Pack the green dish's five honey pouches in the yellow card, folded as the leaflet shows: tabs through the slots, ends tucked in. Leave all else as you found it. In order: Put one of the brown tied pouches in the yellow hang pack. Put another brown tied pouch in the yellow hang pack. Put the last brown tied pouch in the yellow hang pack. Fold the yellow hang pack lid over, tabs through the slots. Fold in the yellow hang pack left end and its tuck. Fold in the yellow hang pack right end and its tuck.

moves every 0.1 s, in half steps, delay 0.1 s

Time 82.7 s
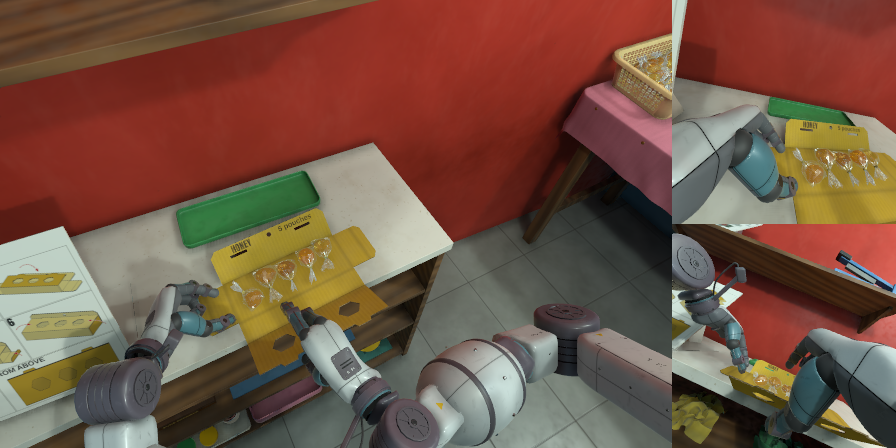C554 R482676316450568553468428562059t521504653i522613655m509554593e613700324 L439683334556571543560500420029t521476653i522408655m509446593e449690186

hold
L496502502
hold
hold
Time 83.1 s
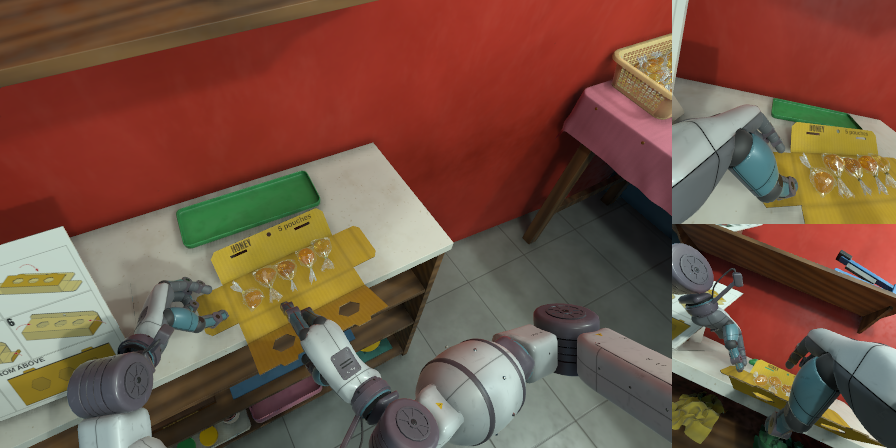C554 R482676316450568553468428562059t521504653i522613655m509554593e613700324 L436684336556571543561500421029t521476653i522408655m509446593e449690188

L500504500
L500512500500496500500
L500520500500494500500
L501520498
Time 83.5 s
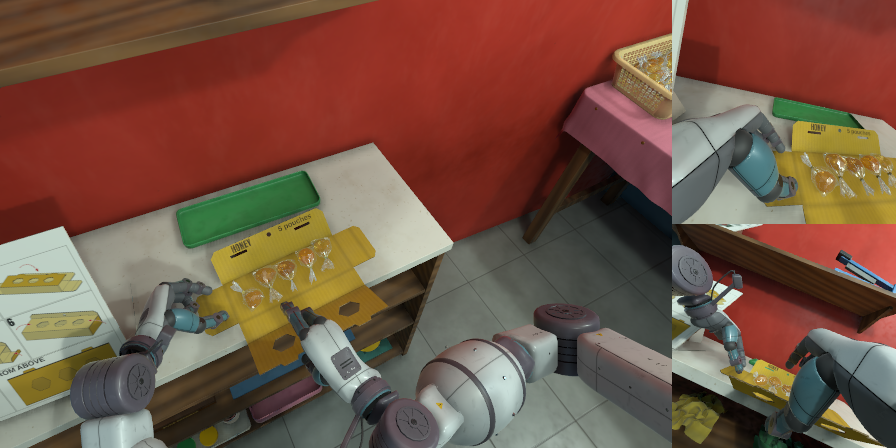C554 R482676316450568553468428562059t521504653i522613655m509554593e613700324 L436687337556571544562500422029t521476653i522408655m509446593e450691188

L500516500
L500518500i500500499
L502524501i499500499
L502526501t498500500
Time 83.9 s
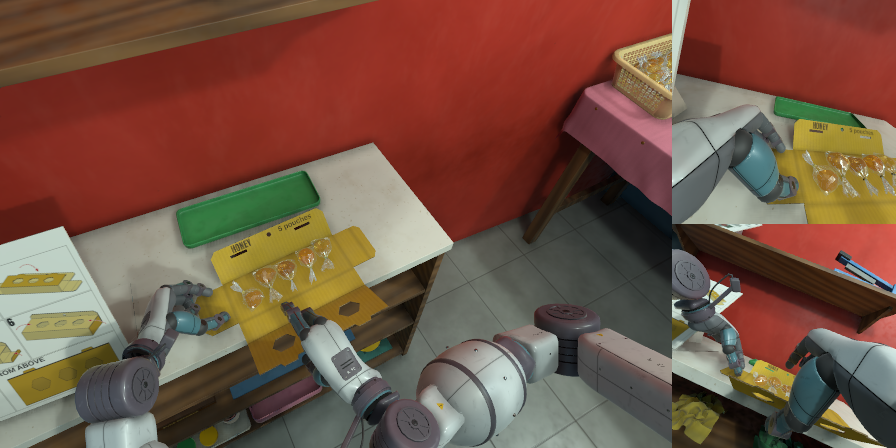C554 R482676316449568553468428562059t521504653i522613655m509554593e613700324 L436687336555570545563501422029t524476653i523408654m509446593e450692187

L502528501
L502530501497498500500t496500500i498500500
L503532502t495500500
Lt494500500i497500500
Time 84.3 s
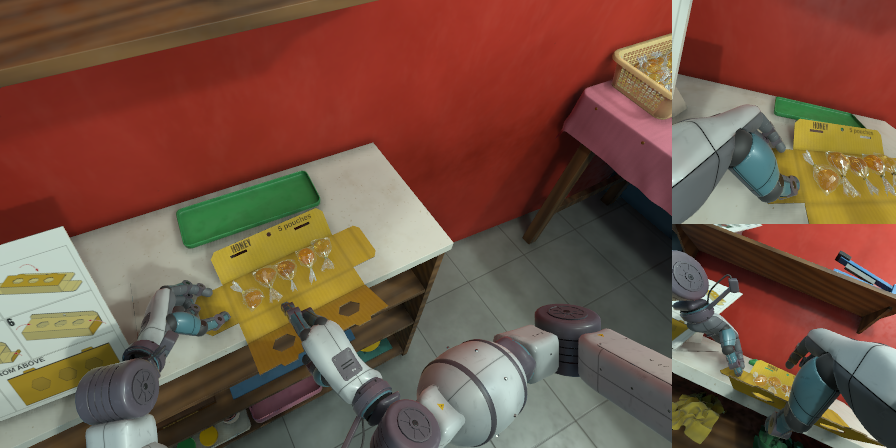C554 R482676316449568553468428562059t521504653i522613655m509554593e613700324 L436688336555570546563501422029t525476653i523408654m509446593e451692187

hold
Lt493500500
Lt492500499i496500500
R496496509498500499500t500498500i500502500 L503532502
R490474530492496497500t500494500i500505500 L503534502t491500499
R481458551489494494500t500498500i500501500e493466532
R472458564t500496500i500503500e489460534 Lt491500500
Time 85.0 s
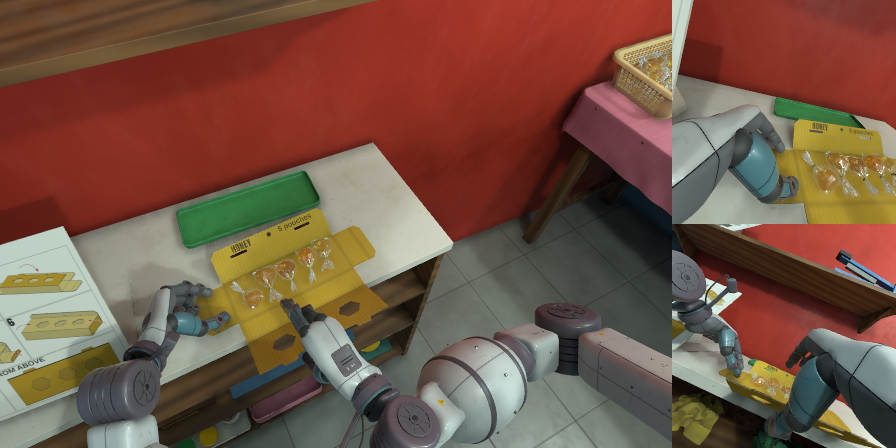C554 R481672319449570550466430563064t521500653i521616655m509554593e612697327 L436687336555570546563502422029t524476653i522408654m509446593e451692187

R465476566e491468526
R468502556502500501500t500494500i500506500e500486513
R475524546t500491500i500507500e511498506 Lt490500500i497501500
R478534539t500490499i500508499e512502501
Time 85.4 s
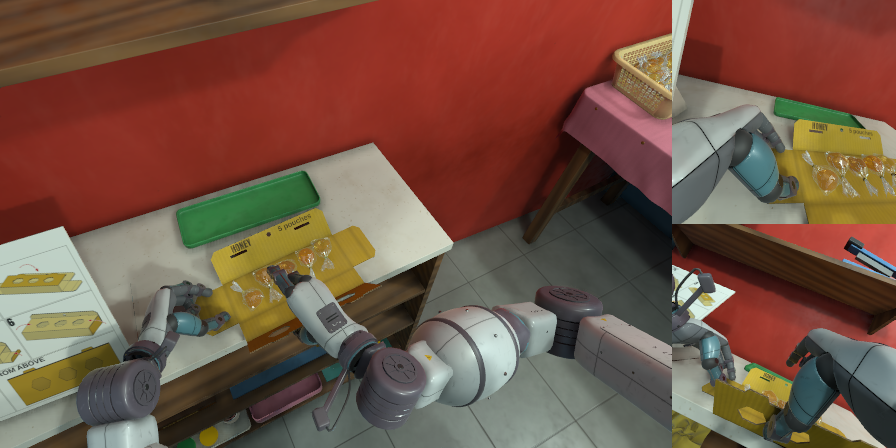C554 R476668330450572548464432564071t521495653i521620655m509554593e611692331 L436687336555570546563502422029t523476653i522408655m509446593e451692187

R481526536502500501500t500491497i500507498e508500503 Lt489500500
R483510525t501494497 Li497501500
R486494525498502499500 Lt489500499
R485484529490510493500 Lt488501499
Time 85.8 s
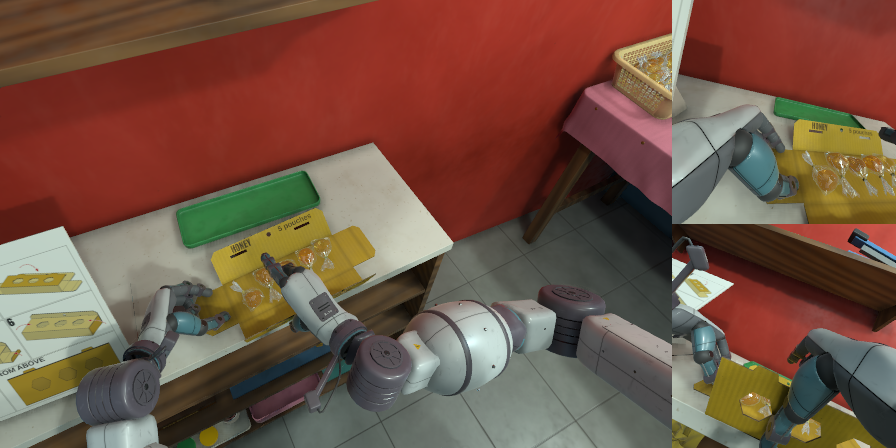C554 R472672336449571549465431563088t521482650i521627654m509554593e612692331 L436687336555570546563501422029t523476654i522408655m509446593e451692187

R484482538481520488500t500502501
R481482541476526485500t499504502e427474497
R482486547478526483500t500505503e426470499 Lt488501499
R481490551479526484500t500507503e430468497 Lt487501499
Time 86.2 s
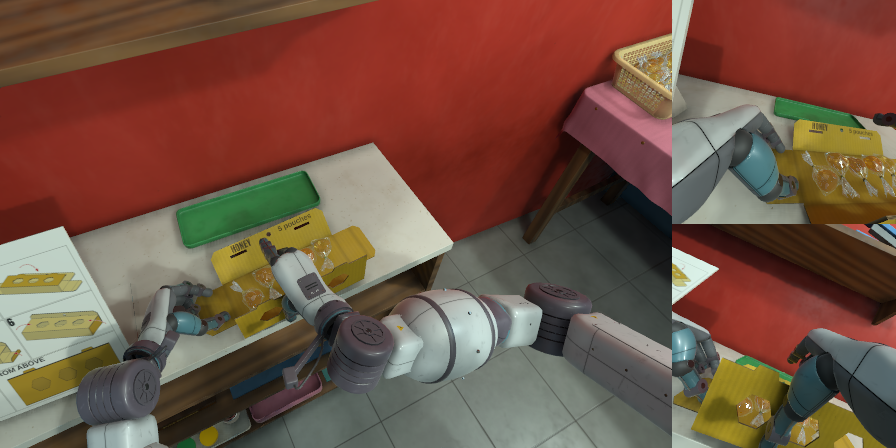C554 R470668343462581546469443576090t521480649i521627654m509554593e598687331 L436687336555570546563501423029t523476654i522408655m509446593e451692187

R482498547481522486500t500509503e439474494
R487500530489514492500t500509503e462482497
Rt500510503
Rt501511504 Lt486501498i497501499
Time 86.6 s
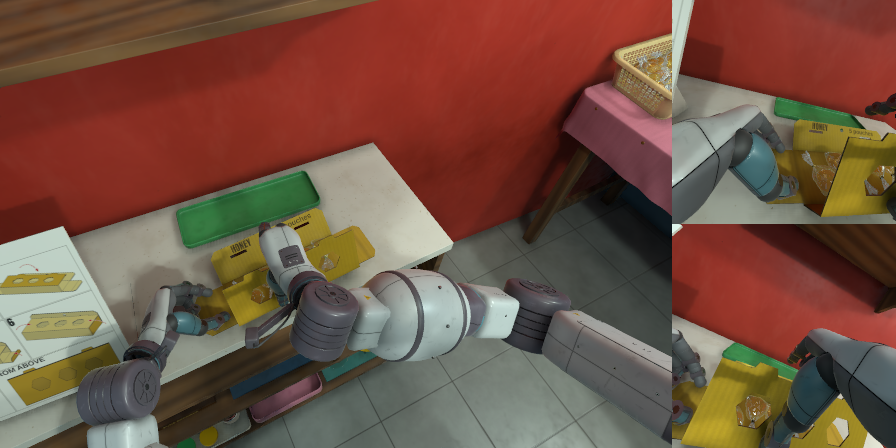C554 R468667350474588540475454585089t521481650i521627654m509555592e590684330 L436687336555570546563501423029t523476653i522408655m509446593e451692187

Rt500512504 L502534501
Rt500512504m499499501
Rt500513504
Lt485501499
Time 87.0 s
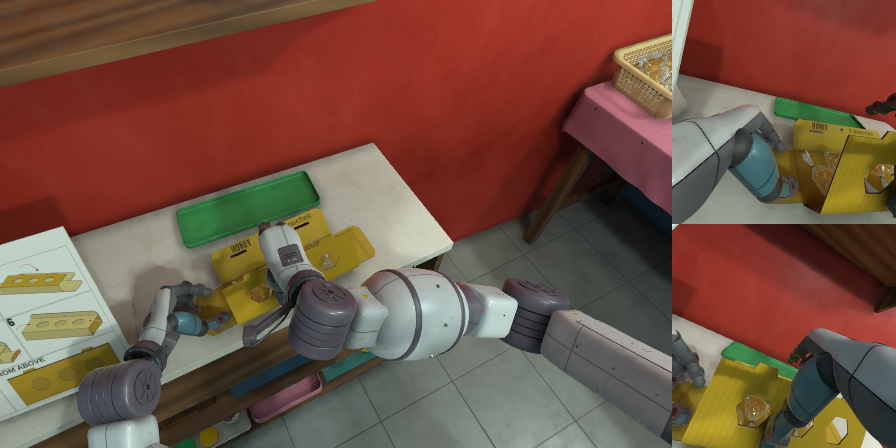C554 R468666350475588540475454585088t521483651i521627654m509555592e589683330 L436687336555570546564501423029t523476653i522407654m509446593e451692187

R492510517498504499500t501513504
R485512539490514493500t501514504m500499502
R478516559484522488500
R477526568482526487500t501516504e449470494 Li497503500
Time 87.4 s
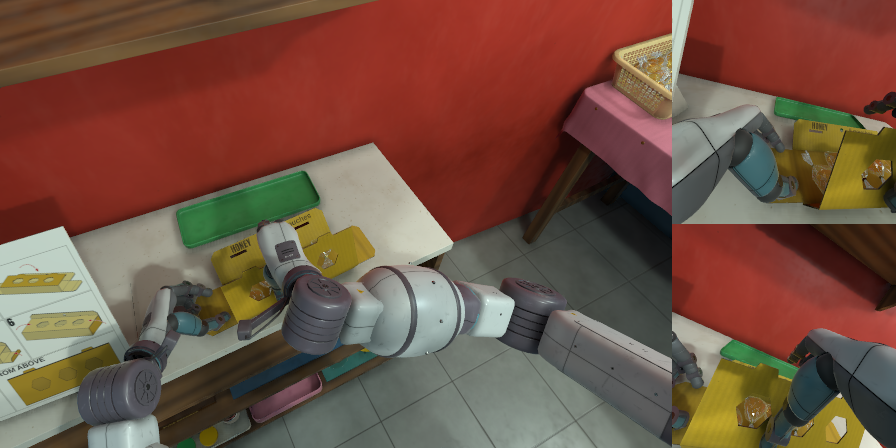C554 R467666353480591536478460589088t521482650i521627654m508555593e583680329 L436687336555570546564501423029t522475653i521407654m509446593e451692187

R481532566482526487500t502517505e452468494 Lt484502499
R484532561482526487500t503518505m501498501
R489528554484526488500t503519505e456466492 Lt484502499
R495524544484526488500t503518505e462454504 Li498503499
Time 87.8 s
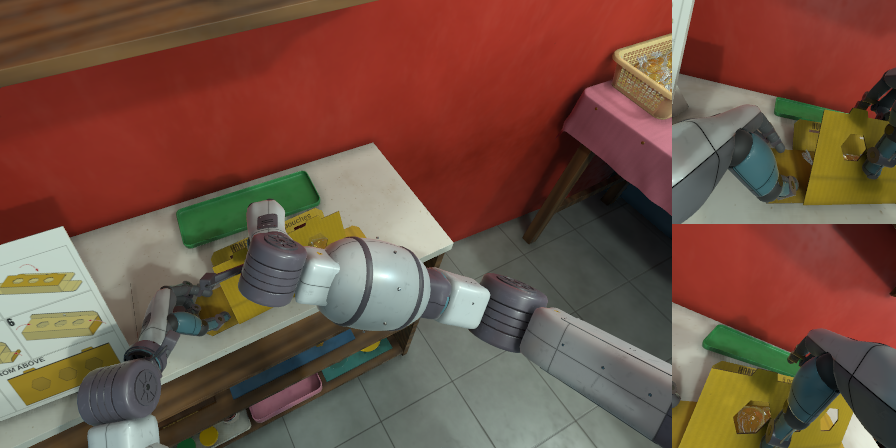C554 R464671364497597522491477597086t520484651i521627654m509555594e572672327 L436687336555570546564501423029t522476653i522407655m509446593e451692187

R496518535483524490500t503517505e473448512 Lt484503498
R498520526479514494500e488458516
R498522519476506499500t505517504m500499499e499474514 Lt483503498
R501524516473504502500m499499498e504484511
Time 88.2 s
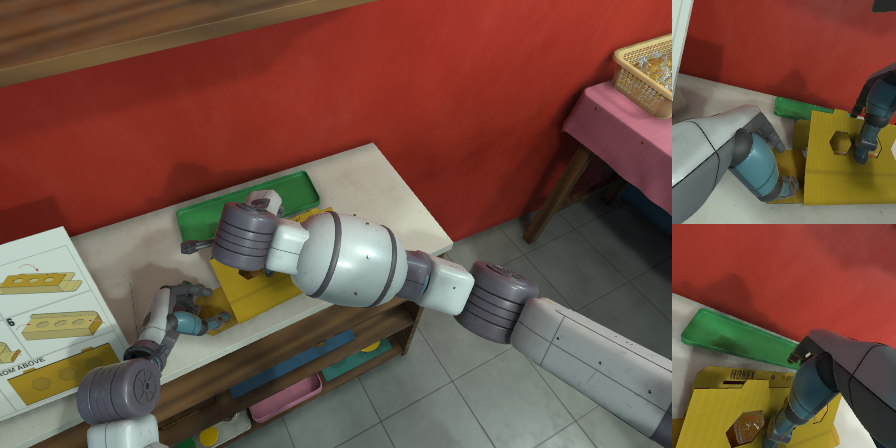C554 R464673368506599509502491600084t519486651i521627654m509554595e567665329 L436687336555570546564500423029t522476653i522408654m509446593e451692187

R500528513475504503500t506515504e506486512
R502528511478506503500t506513503e509484514
R506528509480512503500t507512503e512480517
R515522506489526502500t507511503e513478520
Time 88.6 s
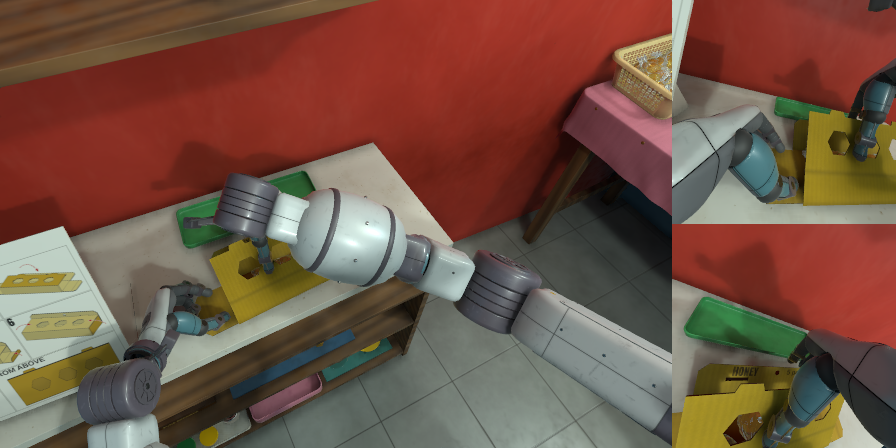C554 R464676368505599490503510599081t519490653i521627654m508554591e567660331 L436687336555570546564500423029t522476653i522408654m509446593e451692187

R520516503500536500500m500499502e518468526 Lt482502498
R522512501507538498500t508511503m500499503e524438541
R520510500512538497500t509511503e526416545
R520510500516536495500e518408539 Li498503500
